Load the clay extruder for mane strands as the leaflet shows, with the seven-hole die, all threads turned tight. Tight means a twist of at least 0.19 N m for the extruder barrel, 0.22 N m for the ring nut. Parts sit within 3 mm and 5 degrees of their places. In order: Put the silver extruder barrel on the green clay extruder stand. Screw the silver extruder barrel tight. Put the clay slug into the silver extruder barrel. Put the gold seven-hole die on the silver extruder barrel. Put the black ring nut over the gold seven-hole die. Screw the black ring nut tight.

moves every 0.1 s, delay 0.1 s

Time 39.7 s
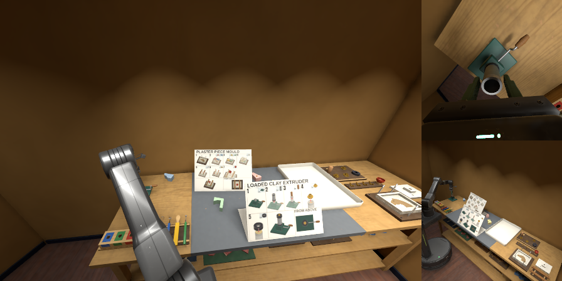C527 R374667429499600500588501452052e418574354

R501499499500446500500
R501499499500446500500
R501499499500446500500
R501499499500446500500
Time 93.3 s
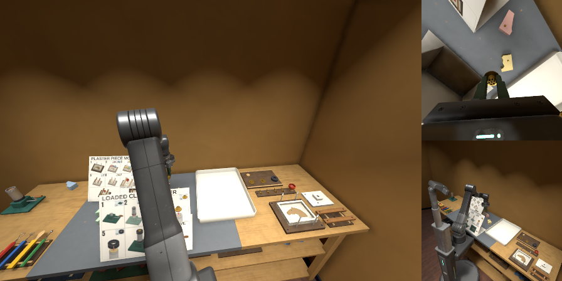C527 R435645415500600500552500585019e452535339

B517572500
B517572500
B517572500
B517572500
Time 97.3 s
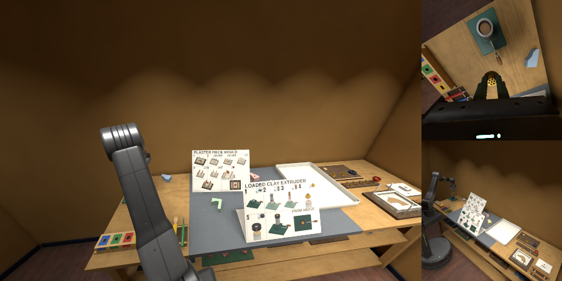C527 R396647421501600500521500598019e432550345

R452507507500487501500
R457510507500487501500
R473515504501490501500
R489518501501493501500
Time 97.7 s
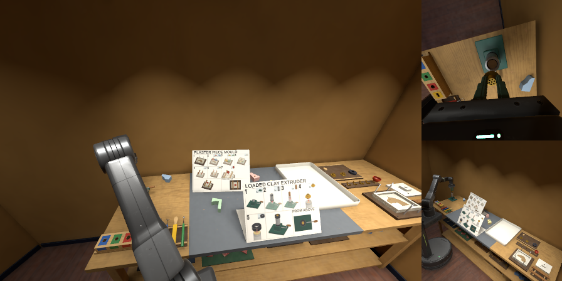C527 R374651425501600499501501600019e420565349

R499511500500496501500
hold
R502499500
hold
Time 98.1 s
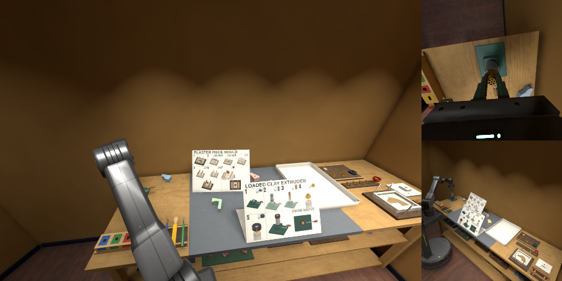C527 R371656426500600500494500600019e417569350

hold
hold
hold
R502498500
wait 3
R501502499
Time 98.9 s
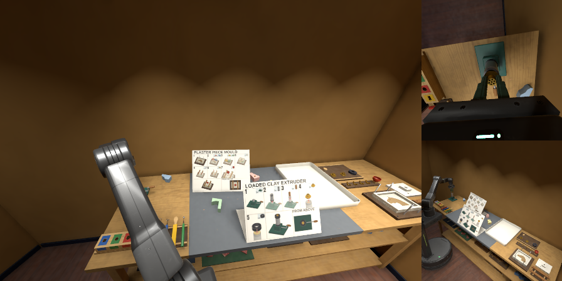C527 R371656426500600500494500600019e418569350

R501506499
R501507499
R501505499
R502503499
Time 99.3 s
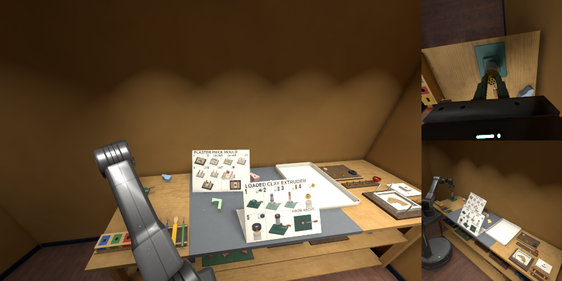C527 R371659426500600500494500600019e417570351

hold
hold
R502501499500500499513
hold
R502501499500500500500
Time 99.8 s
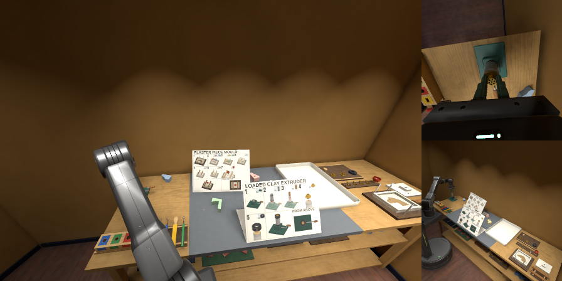C527 R371659426500600500494500600019e417570351

hold
hold
hold
R501491499
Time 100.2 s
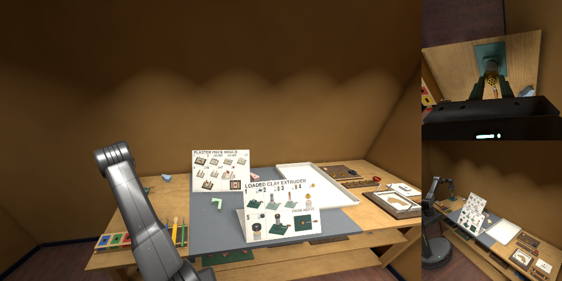C527 R371660426500600500494500600032e417570351

R501479499
R509471498500499500534
R524470497
R538477496500499500500
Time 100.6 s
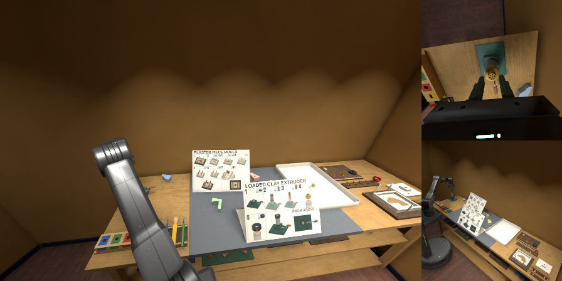C527 R373652425500600500493500600032e419566349

R547489495
R551496495500499500500
R551498495
R551498494500499500500
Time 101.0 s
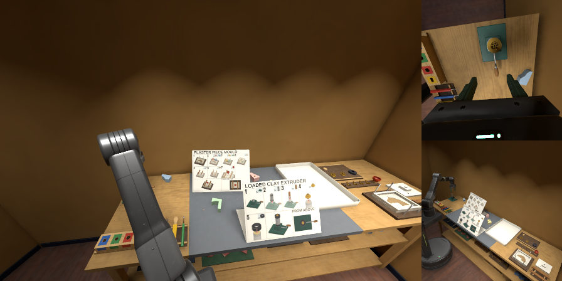C527 R392646424500600500492500600066e430553346

R551498494
R551497494500499500500
R551497495
R551498495500499499500
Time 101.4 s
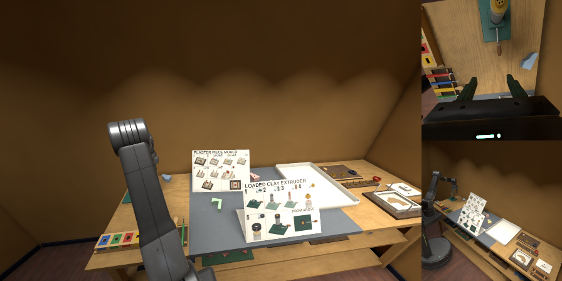C527 R414646421500600500490500600066e442544344

R551498494
R551498494500499500500
R551498494500499500500
R550498494
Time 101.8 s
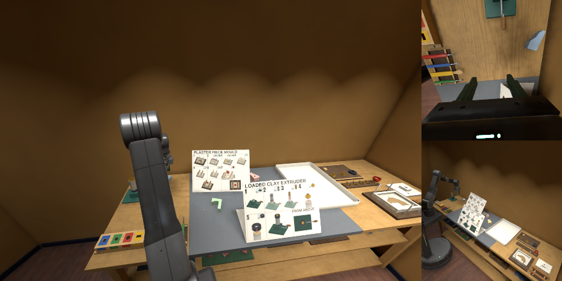C527 R436645419500600500489500599066e453537342

R549498494500499499500
R543498495
R532499496
R519499497
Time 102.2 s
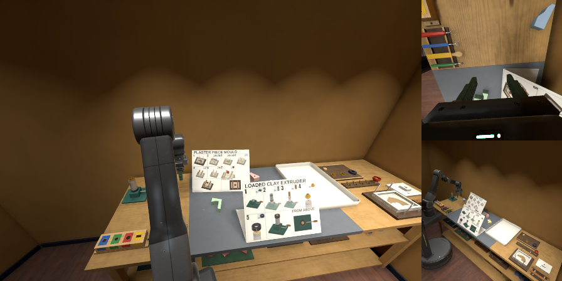C527 R457645417500600500488500599066e462534340

R508499498
hold
hold
hold
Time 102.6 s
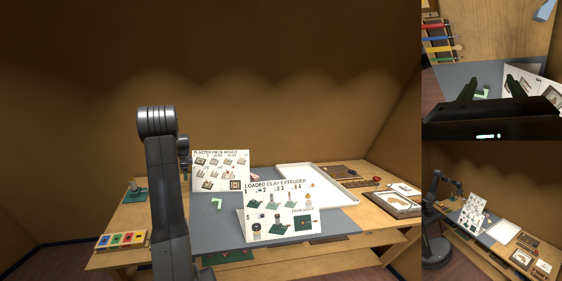C527 R462645417500600500488500599066e465533340

hold
hold
R499499499
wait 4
B499496500
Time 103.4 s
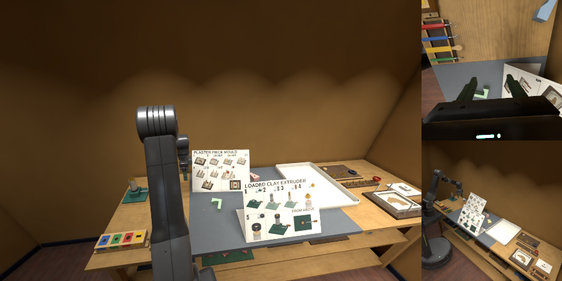C527 R462645417501600500488500599066e465533340

B498491500
B497486500
R501500499 B495481500
B494477500
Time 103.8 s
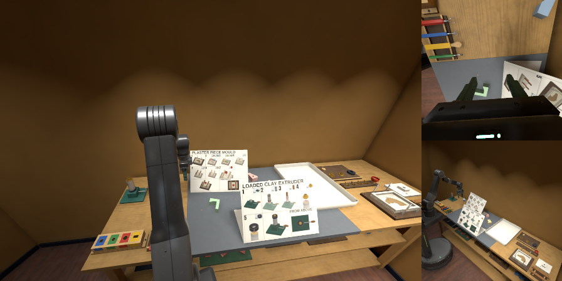C527 R462645417501600500488500599066e464533340

B493473500
B492469500
B491464501
B491460501
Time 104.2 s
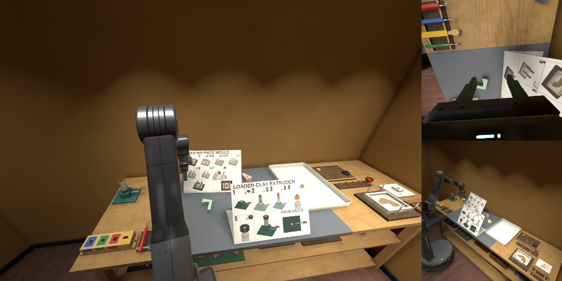C527 R462645416501600500488500599066e463533340

B490457500
B488453500
B487449500
B487446500
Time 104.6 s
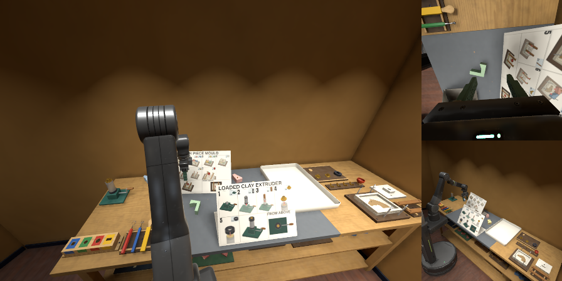C527 R462645416501600500488500599066e462533340

B486444500
B485441501
B485438501
B484436500
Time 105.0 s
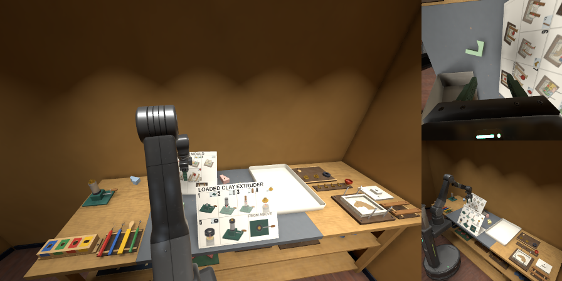C527 R462645416501600500488500599066e461533340

B484434500
B483432500
B483431500
B483430500
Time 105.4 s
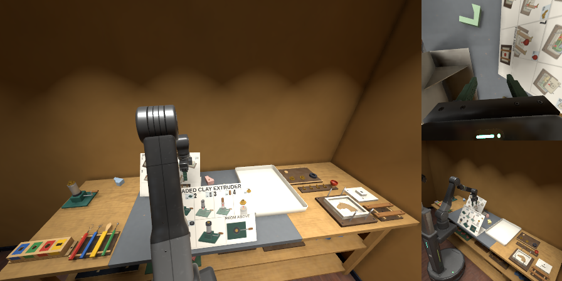C527 R462645416501600500488500599066e461533340

B483429501
B482429501
B482429500
B483429500
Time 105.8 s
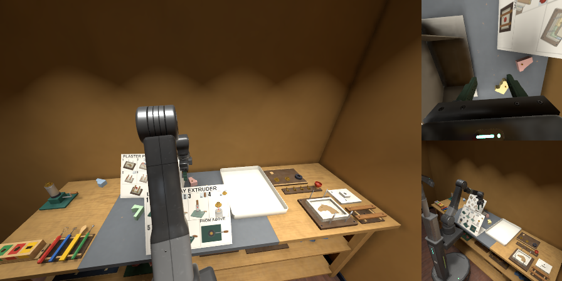C527 R462645416501600500488500599066e460533340

B483429501
B483430501
B483431500
B483433500
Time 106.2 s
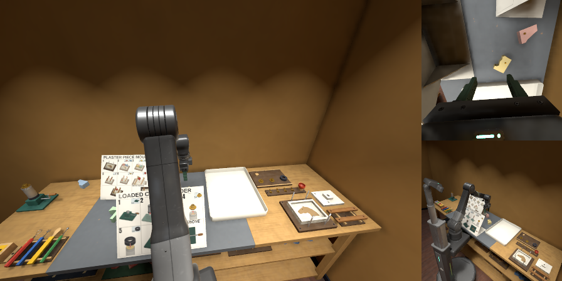C527 R462645416501600500488500599066e460533340

B484435500
B484437500
B485438500
B486441501
